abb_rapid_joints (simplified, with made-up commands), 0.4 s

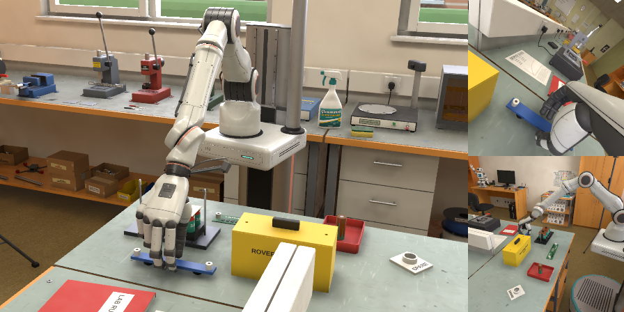R joints -18 45 87 -16 13 13, 767 236 34, 0 0 -100, 97 23 0, 38, tips 21 37 176, 34 96 178, 9 96 178, -14 57 94, -30 56 85. Torso joints 525. Base. Camera 1650 927 686, -81 -48 -33, -52 85 2
MoveAbsJ [-17.5,44.5,87.3,-15.9,13.0,12.5], v10, fine, tool0;
g_MoveTo 37.8;
Set_thumb [21.4,36.8,176.2];
Set_index [33.6,96.1,177.8];
Set_middle [8.9,95.7,177.7];
Set_ring [-13.9,57.0,94.0];
Set_little [-30.2,55.6,84.6];
Set_torso [524.9];
Set_base [0.0,0.0,0.0];

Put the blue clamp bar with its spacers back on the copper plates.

MoveAbsJ [-17.5,45.0,87.4,-16.5,12.3,13.4], v20, fine, tool0;
g_MoveTo 38.1;
Set_thumb [21.6,36.5,176.2];
Set_index [33.6,96.1,177.6];
Set_middle [8.9,95.9,177.6];
Set_ring [-13.9,57.1,94.3];
Set_little [-29.8,55.6,84.6];
Set_base [0.0,-0.1,0.0];
